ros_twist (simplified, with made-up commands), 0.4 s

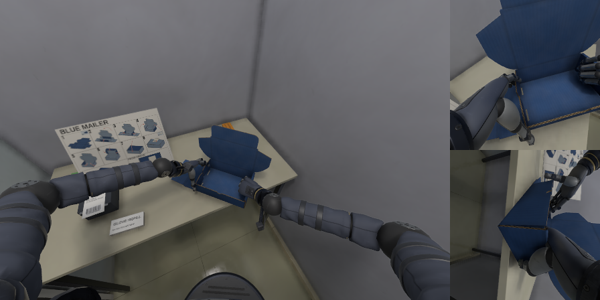R 533 -89 22, 66 -22 -72, 33 95 0, 9, tips 12 32 124, 21 59 124, 4 53 125, -13 55 121, -27 56 109. L 547 135 60, -13 -42 -90, -97 23 3, 96, tips 1 13 120, 23 -122 113, 3 -125 113, -12 -124 110, -29 -120 89. Base. Camera 125 5 704, 69 4 -73, 5 -100 0

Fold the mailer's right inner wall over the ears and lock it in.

right_twist: {linear: {x: -0.002, y: 0.000, z: -0.014}, angular: {x: 0.00, y: 0.00, z: 0.00}}
right_gripper: {position: 0.000}
right_thumb: {thumb_x: 0.000, thumb_y: 0.000, thumb_z: 0.000}
right_index: {index_x: 0.000, index_y: 0.000, index_z: 0.000}
right_middle: {middle_x: 0.000, middle_y: 0.000, middle_z: 0.000}
right_ring: {ring_x: 0.000, ring_y: 0.000, ring_z: 0.000}
right_little: {little_x: 0.000, little_y: 0.000, little_z: 0.000}
left_twist: {linear: {x: 0.000, y: 0.000, z: 0.000}, angular: {x: 0.00, y: 0.00, z: 0.00}}
left_gripper: {position: 0.096}
left_thumb: {thumb_x: 0.000, thumb_y: 0.000, thumb_z: 0.000}
left_index: {index_x: 0.000, index_y: 0.000, index_z: 0.000}
left_middle: {middle_x: 0.000, middle_y: 0.000, middle_z: 0.000}
left_ring: {ring_x: 0.000, ring_y: 0.000, ring_z: 0.000}
left_little: {little_x: 0.000, little_y: 0.000, little_z: 0.000}
cmd_vel: {linear: {x: 0.000, y: 0.000}, angular: {z: 0.000}}
